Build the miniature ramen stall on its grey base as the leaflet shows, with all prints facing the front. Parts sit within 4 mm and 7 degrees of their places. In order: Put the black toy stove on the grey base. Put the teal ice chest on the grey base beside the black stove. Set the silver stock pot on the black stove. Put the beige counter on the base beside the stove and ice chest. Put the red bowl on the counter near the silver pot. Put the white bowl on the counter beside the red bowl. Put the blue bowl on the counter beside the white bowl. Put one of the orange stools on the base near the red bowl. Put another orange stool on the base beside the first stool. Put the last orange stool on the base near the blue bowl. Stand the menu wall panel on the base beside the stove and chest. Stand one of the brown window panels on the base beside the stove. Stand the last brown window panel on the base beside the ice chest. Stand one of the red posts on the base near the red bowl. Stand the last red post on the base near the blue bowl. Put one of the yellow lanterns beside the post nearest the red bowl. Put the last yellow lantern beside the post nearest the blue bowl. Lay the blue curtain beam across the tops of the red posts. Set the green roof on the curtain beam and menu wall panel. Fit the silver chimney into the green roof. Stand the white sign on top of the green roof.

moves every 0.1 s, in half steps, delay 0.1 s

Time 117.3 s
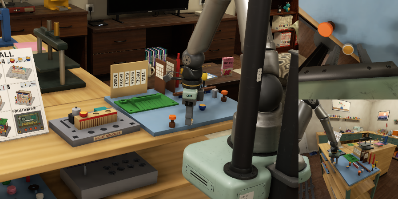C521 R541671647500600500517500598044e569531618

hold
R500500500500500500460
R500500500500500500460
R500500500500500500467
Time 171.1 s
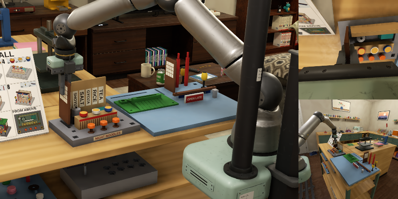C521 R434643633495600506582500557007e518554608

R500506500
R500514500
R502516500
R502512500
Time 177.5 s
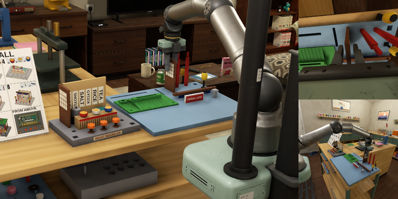C521 R527651737500600500586500552024e560572656

R500500500500498500476
hold
R500498500500500500500
R500500500
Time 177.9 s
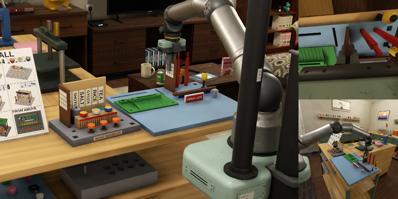C521 R527651737500600500585500552008e560572656

hold
hold
R500480500
R497460496
R489446482
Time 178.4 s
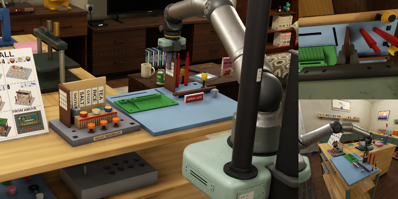C521 R527648737500600500585500552007e560572655

R475444462
R458450436
R446460414502498500500
R439472405502498502500
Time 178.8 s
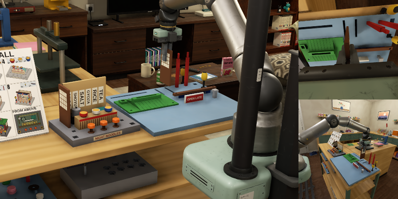C521 R518637724500600501585500553007e558557645

R438480403502498502500
R438488401500498502500e494448444
R438490401500496502500
R438492403502496502500
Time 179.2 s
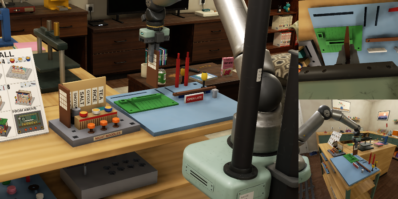C521 R505633702498600503584500554007e556545632

R436496402502498502500
R436500403502498502500
R435504406
R431510406500498502500
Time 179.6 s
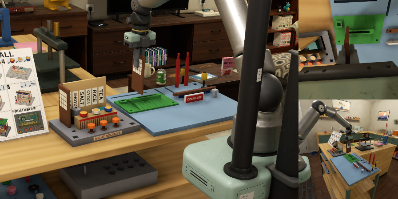C521 R490633681497600505583500556007e552538621

R432518410502498502500
R435526420502498502500
R442532433500498502500
R458534457
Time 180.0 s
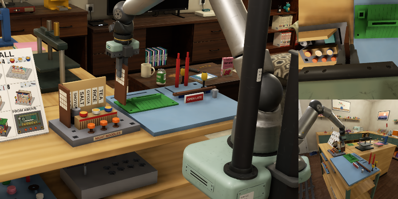C521 R477638665496600506582500557007e547538616

R474530476
R488518490
hold
R500498500
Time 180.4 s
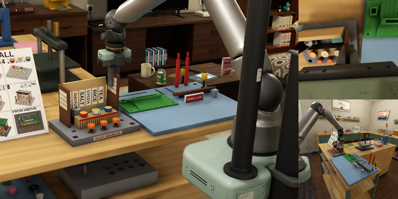C521 R472643660496600506582500557007e542540616

hold
R500500500
R500508500
R500514500
R500514500
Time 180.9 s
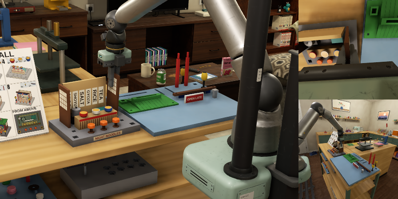C521 R472644660496600506582500557007e542540616

R502512498
R503508495
hold
R500502500498500498500
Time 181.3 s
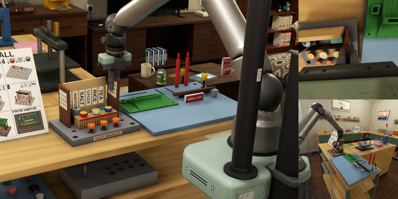C521 R473646659496600506582500557007e541541616

R499504504493500495500
R497508507491500493500
R497514505493500495500
R496516503495500497500
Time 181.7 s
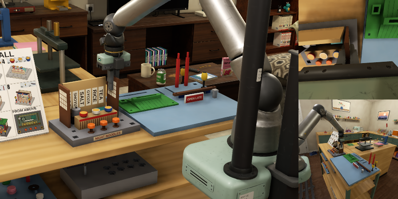C521 R472648661499600501582500557007e539544619

R498516502
hold
hold
R500504500500500500512
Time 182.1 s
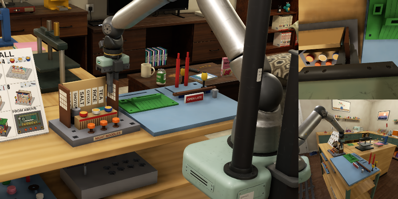C521 R472650661500600500582500557007e538545621

hold
hold
hold
hold
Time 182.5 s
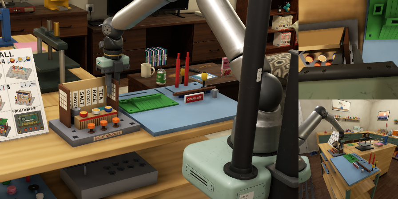C521 R472650661500600500582500557019e538545621

hold
hold
hold
hold
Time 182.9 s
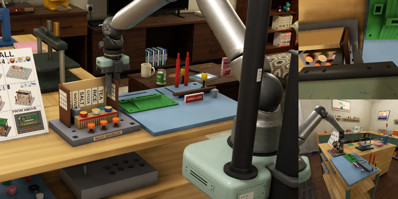C521 R472650661500600500582500557019e538545621

hold
R500480500
R500460500
R500450500
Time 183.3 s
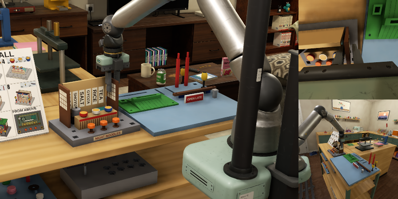C521 R472647661499600500582500557019e539545620

R500448500
R501444504
R508444509
R526448534502500500500
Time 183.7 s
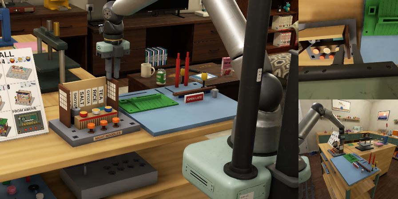C521 R472635661499600500582500557019e542541617

R547454561
R563466582502502502500
R569480594505502503500
R572490597505502503500
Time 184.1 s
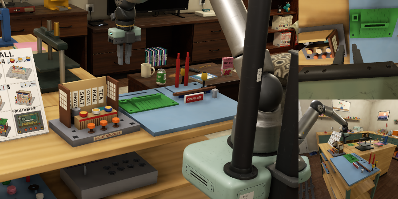C521 R485626678498600503583500556019e550538620

R574496597505504503509e537508536
R574500599507504503500
R574502599507502505500
R574502597507502505500
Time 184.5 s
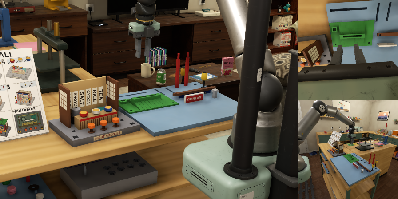C521 R501626700495600507584500555028e557541628

R574502599507504503500
R574502599507504503500
R574506599505502503500
R574508599505502503500
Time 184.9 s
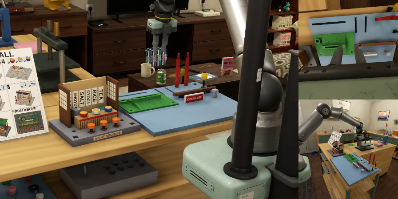C521 R518626722493599511585500553028e563547638

R572510597507502503500
R568514590507502503500
R562520578
R545526557
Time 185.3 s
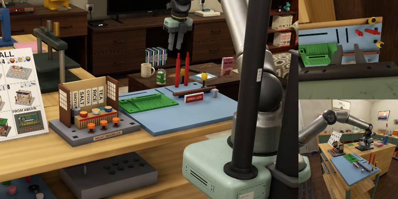C521 R533629741491599514586500552028e568558649

R524526534
R511514514
R503504504
hold
